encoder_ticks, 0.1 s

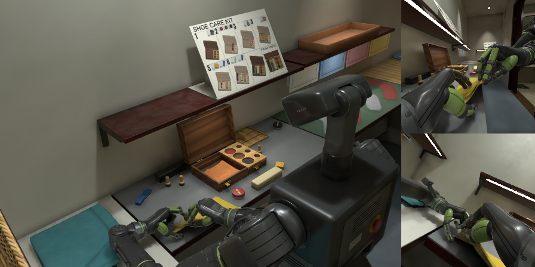R joints 38 10 -84 111 -39 -71 84, 430 140 78, 63 37 -68, 68 15 72, 0, tips 14 37 125, 25 45 124, 7 49 126, -10 43 56, -22 42 51. L joints 40 29 -32 54 123 -91 -59, 469 146 31, -45 -67 -59, -40 74 -54, 46, tips 15 -17 124, 24 -77 125, 6 -77 125, -10 -40 66, -22 -39 60. Torso joints 375. Base. Camera -331 658 913, 69 -54 -48, -64 -77 -6
2486,2157,1096,3306,1610,1235,3000,0,14,37,125,25,45,124,7,49,126,-10,43,56,-22,42,51,2507,2382,1683,2665,3445,1016,1375,46,15,-17,124,24,-77,125,6,-77,125,-10,-40,66,-22,-39,60,375,0,0,2048

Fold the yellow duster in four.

2486,2157,1096,3306,1610,1235,3000,0,17,58,117,21,38,121,5,39,120,-10,43,56,-22,42,52,2505,2375,1681,2673,3442,1025,1384,46,15,-16,124,24,-78,125,6,-77,126,-10,-40,67,-20,-39,59,375,0,0,2048
